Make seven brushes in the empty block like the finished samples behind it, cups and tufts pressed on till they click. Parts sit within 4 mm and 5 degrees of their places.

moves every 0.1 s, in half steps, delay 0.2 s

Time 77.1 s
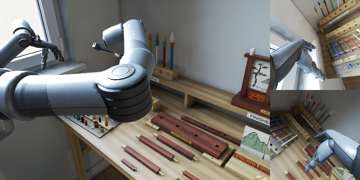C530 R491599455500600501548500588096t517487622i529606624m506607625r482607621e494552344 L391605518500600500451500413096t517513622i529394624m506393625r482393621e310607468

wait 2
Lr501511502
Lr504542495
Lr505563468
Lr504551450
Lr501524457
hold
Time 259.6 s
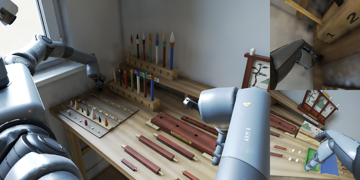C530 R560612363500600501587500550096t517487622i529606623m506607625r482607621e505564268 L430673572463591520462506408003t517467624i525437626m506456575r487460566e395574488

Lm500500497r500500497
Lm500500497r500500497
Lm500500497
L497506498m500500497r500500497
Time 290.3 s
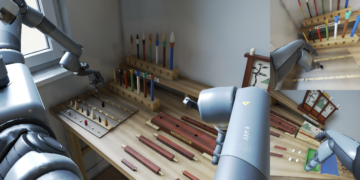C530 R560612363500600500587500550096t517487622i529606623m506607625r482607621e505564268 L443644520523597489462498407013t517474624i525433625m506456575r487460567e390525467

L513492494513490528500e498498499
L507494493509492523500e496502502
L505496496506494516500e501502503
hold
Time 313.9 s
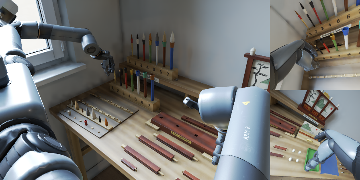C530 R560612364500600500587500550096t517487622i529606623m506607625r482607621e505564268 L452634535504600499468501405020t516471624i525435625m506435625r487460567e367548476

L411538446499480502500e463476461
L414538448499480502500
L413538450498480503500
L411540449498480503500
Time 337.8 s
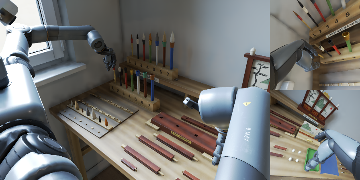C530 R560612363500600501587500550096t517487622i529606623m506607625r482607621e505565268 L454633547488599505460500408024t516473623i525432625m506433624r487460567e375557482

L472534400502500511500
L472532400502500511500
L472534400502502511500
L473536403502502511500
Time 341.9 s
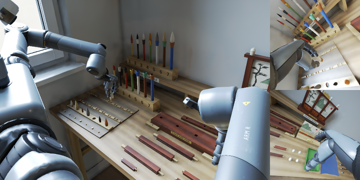C530 R560612363500600501587500550096t517487622i529606623m506607625r482607621e505564268 L466638498485599505451497413014t516469623i525437624m506440624r487458557e378558483

L581444529491506485500
L581444529491508485500
L581442529491508485500
L581442529491506485500t502487497i499507499m500506498r500499500
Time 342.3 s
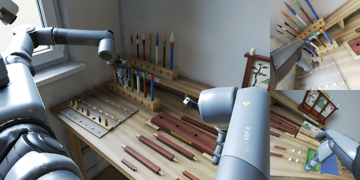C530 R560612363500600500587500550096t517487622i529606623m506607625r482607621e505564268 L485627504495600498447496415014t516469623i525437624m506440624r487458556e385562486

L581444529491506485500t502486496i499507498m500506497
L581450529493506486500t502485496i499508498m500507497
L578460530493504486500
L559488527495502489500
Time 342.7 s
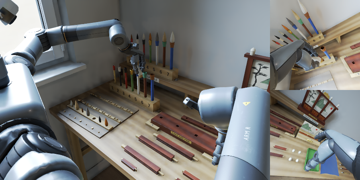C530 R560612363500600501587500550096t517487622i529606623m506607625r482607621e505564268 L503615510505599491442495418013t516469623i525438625m506440624r486457556e397567488

L536516521
L516520513
hold
hold
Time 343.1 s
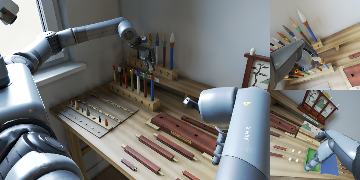C530 R560612363500600500587500550096t517487622i529606623m506607625r482607621e505564268 L513616515509599488441495419013t516469623i525437625m506440624r486457556e405570488

hold
hold
hold
hold
L503506499503498502500
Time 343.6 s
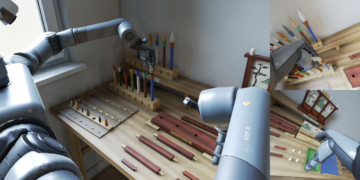C530 R560612363500600501587500550096t517487622i529606623m506607625r482607621e505564268 L513616515509599488441496419013t516469623i525437625m506440624r486457556e405570488

L504510498509496504500
L504510498
L500506500
L495506504
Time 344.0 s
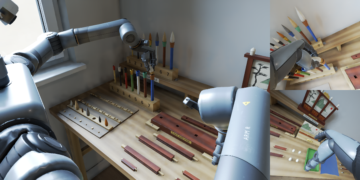C530 R560612363500600500587500550096t517487622i529606623m506607625r482607621e505564268 L513617515508599493443499418013t516469623i525437625m506440624r486457556e406570488

L491502506503500502500
L499500502510500514500
L509498494517500525500
L517498489521500530500
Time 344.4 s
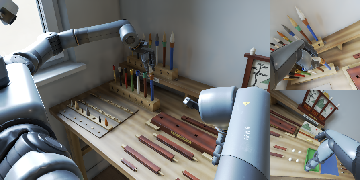C530 R560612364500600500587500550096t517487622i529606623m506607625r482607621e505564268 L512618516504600496443499418013t516469623i525437625m506440624r486457556e407570488

L517500489522500531500
L517504489524500533500
L514504490522500529500
L510502492514500519500
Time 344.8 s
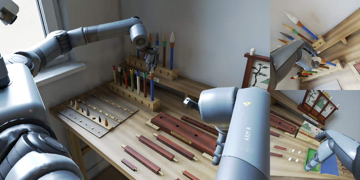C530 R560612363500600500587500550096t517487622i529606623m506607625r482607621e505564268 L515618514481597512443499418013t516469623i525437625m506440624r486457556e420568486

hold
hold
hold
hold
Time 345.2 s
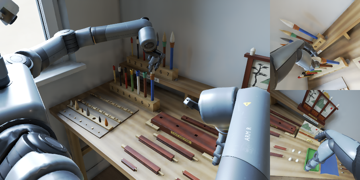C530 R560612363500600501587500550096t517487622i529606623m506607625r482607621e505564268 L516618513473594518443499418013t516469623i525437625m506440624r486457556e425568484

hold
hold
L498506499t502481493i499511496m500508496
L498512499t505467485i499518493m500515493r500501501
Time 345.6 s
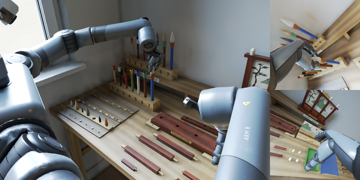C530 R560612363500600501587500550096t517487622i529606623m506607625r482607621e505564268 L516618514473595518443499418013t516469623i525437625m506440624r486457556e425568484

L498514499t507456475i498525489m500521488
L500514500
L497518501t508456475i498526488m500522488r500499500
L496524502
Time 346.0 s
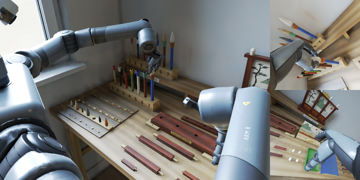C530 R560612363500600501587500550096t517487622i529606623m506607625r482607621e505564268 L516620513473595518443500418011t515466623i525438624m506440624r487458557e425568484

L497530505m500523487
L497536505
L497540505t510456474i498525489r500500499
L497544505
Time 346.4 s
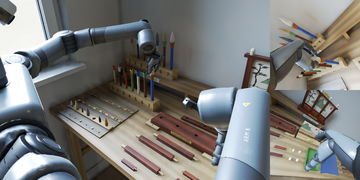C530 R560611363500600501587499550096t517487622i529606623m506607625r482607621e505564268 L515620513474595519443501418011t513467623i525438624m506440624r486457557e425569484

hold
hold
hold
L496534507t505475491i499513496m500512495
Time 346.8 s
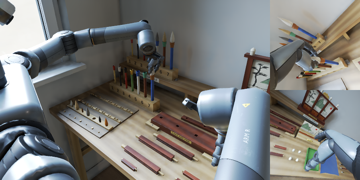C530 R560611362500600501587499550096t517487622i529606623m506607625r482607621e505564268 L516620513475595519443502418011t513466622i525438624m506440624r486457556e425569484

L496524507t501500500i500500501m500501500
L497518505t500501500i500499500m500499500
L498510503t500501500i500498500m500499500
L499502502t500500499i500498499m500498500
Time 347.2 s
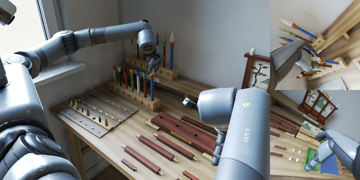C530 R560612363500600501587500550096t517487622i529606623m506607625r482607621e505564268 L515621513474595519443500418015t512470623i525437625m506439624r486457556e425569484

L500490500t501501500i500498500m500498500
Lt502506500i501494500m500494500r500502504
Lt504506500i501494500m500494500r500503506
Lt503504500i500497500m500496500r500502507
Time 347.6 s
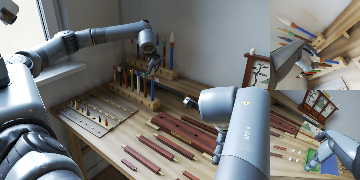C530 R560612363500600501587500550096t517487622i529606623m506607625r482607621e505564268 L515620513473595518443499418020t513472623i525433624m506436624r486458557e425568484

Lt502500500i500501500r500501506
Lr500500504
Lr500500503
hold
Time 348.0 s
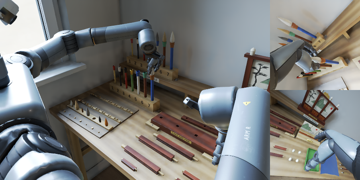C530 R560612363500600500587500550096t517487622i529606623m506607625r482607621e505564268 L515620514473595518443499418027t516475623i526431624m506432624r487460565e425568484

hold
hold
L500476500
L498448499
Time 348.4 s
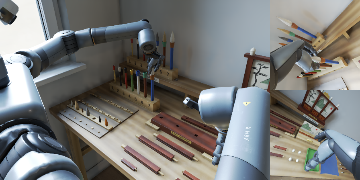C530 R560612363500600501587500550096t517487622i529606623m506607625r482607621e505564268 L515620513473595518443499418026t516474623i525432624m506432624r487460566e425568484

L496418499
L488408497i500502500m500502500
L461430498t501497500
L428470501500496500500t502482496i499509498m500508498r500500498
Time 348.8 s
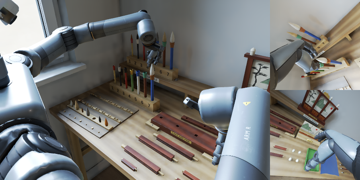C530 R560612363500600500587500550096t517487622i529606623m506607625r482607621e505564268 L515605513473595518443499418026t516474623i525432624m506432624r487460566e424562484

L411512501t501500500i500500501m500500501r500500501
L406540501499496502500t501488497i499507499m500507498r500500499
L407552499499494502500t499508502i500497501m500497501r500500501
L408554497499494502500
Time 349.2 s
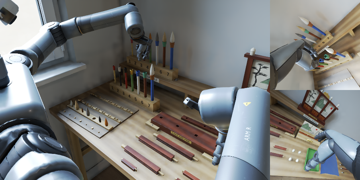C530 R560612363500600501587500550096t517487622i529606623m506607625r482607621e505564268 L497605513473595518445500416014t517467622i525436624m506436624r487460566e407560487

L410554498499494502500
L407552499
L407552499500496500500i500499500
L409554500502494501500
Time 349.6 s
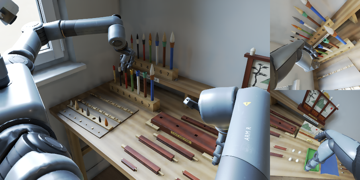C530 R560612363500600501587500550096t517487622i529606623m506607625r482607621e505564268 L477616513472594517448499414021t516472623i525435625m506434624r487460567e389558486

L409554500499494502500
L410552498499494502500
L410552498
L409554500500496500500
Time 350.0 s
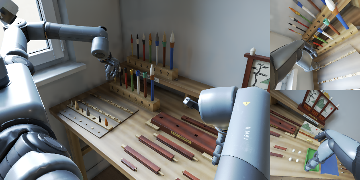C530 R560612363500600501587500550096t517487622i529606623m506607625r482607621e505564268 L457627512471594516452500412022t516472623i525434625m506434624r487460567e374552480

L407552499500494500500
L407552499499494502500
L409552500499494502500
L409552500
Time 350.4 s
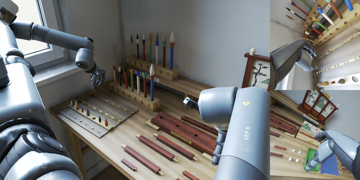C530 R560612363500600501587500550096t517487622i529606623m506607625r482607621e505564268 L437639512470594515455500411022t516472623i525434625m506434624r487460567e365545472

L412552500500496500500
L415550499500494500500
L431540500
L451528501e491498492
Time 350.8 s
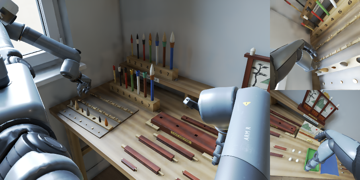C530 R560612363500600501587500550096t517487622i529606623m506607625r482607621e505564268 L417650512469594514458500409022t516472623i525434625m506434624r487460567e361539467

L474514500
L493504500502498501500
hold
hold
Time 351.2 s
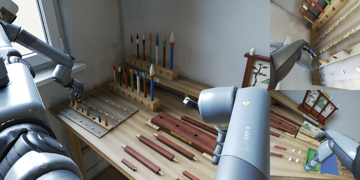C530 R560612363500600501587500550096t517487622i529606623m506607625r482607621e505564268 L410654512469594514458500409022t516472623i525434625m506434624r487460567e360539466

hold
hold
L497520501
L496538499
L497544501
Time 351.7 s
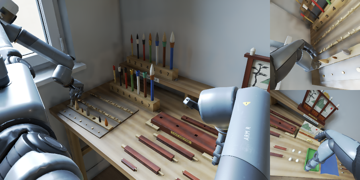C530 R560612363500600501587500550096t517487622i529606623m506607625r482607621e505564268 L410654512469594514459500409022t516472623i525434625m506434624r487460567e360540467

L499540502
L500538500
L500532500t501498500i500503500m500502500
L500518500t501496500i500505500m500505500
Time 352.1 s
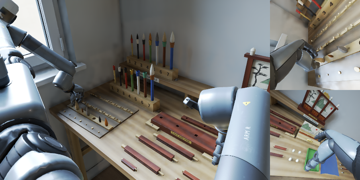C530 R560612363500600500587500550096t517487622i529606623m506607625r482607621e505564268 L410663512469594514459500409022t516472623i525434625m506434624r487460567e363546472

L500508500i500505500
Lt500496500i500505500m500505500
Lt500502500i500501500m500505500
Lt500502500m500505500
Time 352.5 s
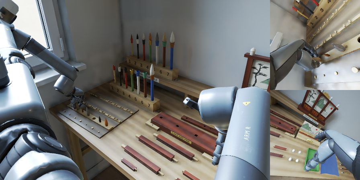C530 R560612363500600500587500550096t517487622i529606623m506607625r482607621e505564268 L410667512469594514459500409015t517470623i525438625m506438624r487460567e364547474

Lt500496499i500503499m500500499
Lt501489497i500506498m500501498r500500498
Lm500501499r500500497
L500496500t501489497i499507498m500504498
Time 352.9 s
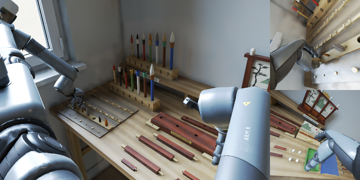C530 R560612363500600500587500550096t517487622i529606623m506607625r482607621e505564268 L410667512469594514459500409014t517471623i525439625m506441624r487460567e364547474

L500474500r500500497
L506450502498500499500r500500497
L534438503496502495500t502489498r500500497
L563436506494504491500t502489497r500500497
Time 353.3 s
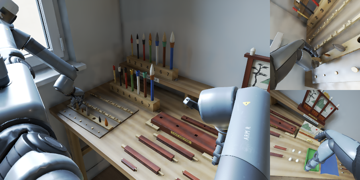C530 R560612364500600500587500550096t517487622i529606623m506607625r482607621e505564268 L410663512469594514459500409012t516469623i525439625m506441624r487460563e363544471

L582440511493506488500t502488497r500500497
L590446512493506488500i499508498m500504499
L593450511493506488500r500499498
L593450511493506488500m500505498
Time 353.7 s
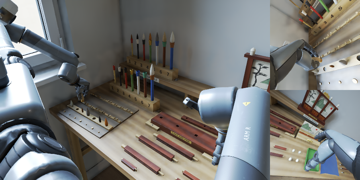C530 R560612363500600501587500550096t517487622i529606623m506607625r482607621e505564268 L424650513475596511456499410012t517468623i525439625m506441624r487460559e362542470

L590450512492506487500i499509497r500499499
L593450511492506487500t502487497r500499499
L593452511493506488500t502486496m500505498r500499499
L590452512493504488500r500499499
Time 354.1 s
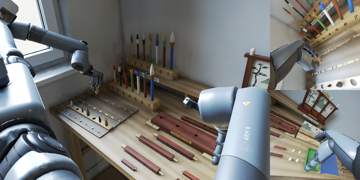C530 R560612363500600501587500550096t517487622i529606623m506607625r482607621e505564268 L445640516484599506452497412012t517468623i525439625m506441624r487459557e366547474

L590450512493504486500
L590450512493506486500i499509497m500506498
L590452512493506488500
L590452512493506488500e551524524
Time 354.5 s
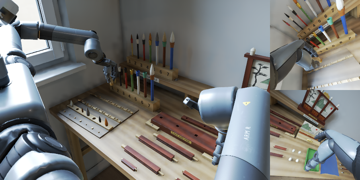C530 R560612363500600500587500550096t517487622i529606623m506607625r482607621e505564268 L465630518493600500449497414012t517468623i525439625m506441624r486457556e374553480

L590452512494506487500
L593450511494506487500
L590456512492504487500
L587464514493504488500
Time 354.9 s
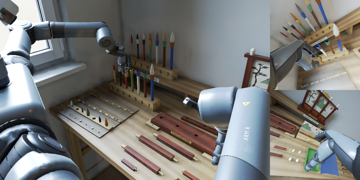C530 R560612363500600500587500550096t517487622i529606623m506607625r482607621e505565268 L486620521502600495445497417011t517468623i525439625m506441624r486457556e386558485

L564494516497504491500
L539518516
L516520513
hold
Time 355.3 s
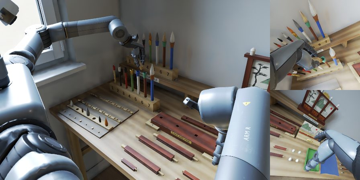C530 R560612363500600500587500550096t517487622i529606623m506607625r482607621e505565268 L502616524508599490442497419011t517468623i525439625m506441624r486457556e398563488

L498500499
hold
hold
hold
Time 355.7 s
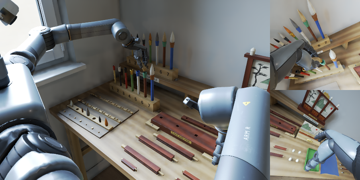C530 R560612363500600500587500550096t517487622i529606623m506607625r482607621e505565268 L503617525509599491442497418011t517468623i525439625m506441624r486457556e398564488

hold
L501506498
L502514497499498502500
L502514497
L500510500
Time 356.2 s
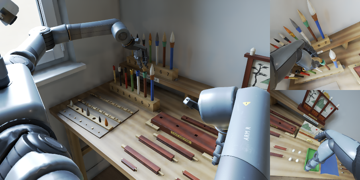C530 R560612363500600500587500550096t517487622i529606623m506607625r482607621e505565268 L504618524509599491442497418011t517468623i525439625m506441624r486457556e399564488

L495506504
L492502504502500501500
L497500501508500513500
L506500494517502525500
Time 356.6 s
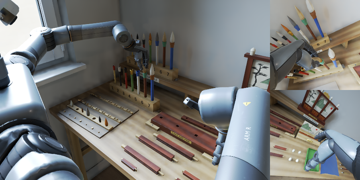C530 R560612363500600500587500550096t517487622i529606623m506607625r482607621e505565268 L503620525508599490443497418011t517468623i525439625m506441624r486457556e399565488

L514500490522502531500
L518502488524500533500
L517504489522500531500
L514504490521500530500
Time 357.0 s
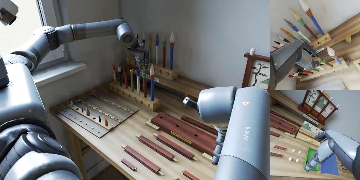C530 R560612363500600500587500550096t517487622i529606623m506607625r482607621e505565268 L504620524490599503443497418011t517468623i525439625m506441624r486457556e408564487

L509502494514500519500
hold
hold
hold
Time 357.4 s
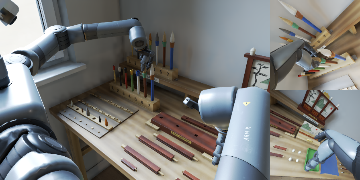C530 R560612363500600500587500550096t517487622i529606623m506607625r482607621e505565268 L506620523473595515443497418011t517468623i525439625m506441624r486457556e416564486

hold
hold
L501506498t503481493i499512495m500507496r500500501
L501510498t505467484i498520491m500514492
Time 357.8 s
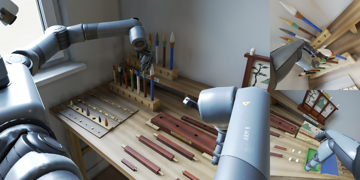C530 R560612363500600500587500550096t517487622i529606623m506607625r482607621e505565268 L506620523473595515443497418011t517468623i525439625m506441624r486457556e416564486

L498512499t507456474i498526487m500520488
L497512501
L497518501t508456475i498528487m500521489
L499524502t508457475r500500499
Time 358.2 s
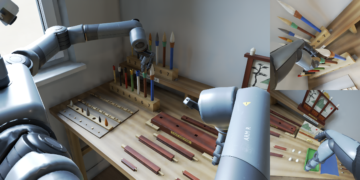C530 R560612363500600501587500550096t517487622i529606623m506607625r482607621e505564268 L506622523474595515443498418009t516466623i525440625m506442624r486457557e416564486

L498530503
L497536505
L495540504t508456474i498526488m500521488
L495544504
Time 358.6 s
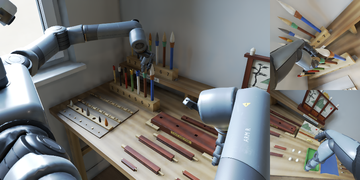C530 R560611363500600501587499550096t517487622i529606623m506607625r482607621e505564268 L506622523475595516443499418009t516466623i525440625m506442624r486457556e416564486

L494544506
hold
hold
L494534506t504476490i499514495m500512495
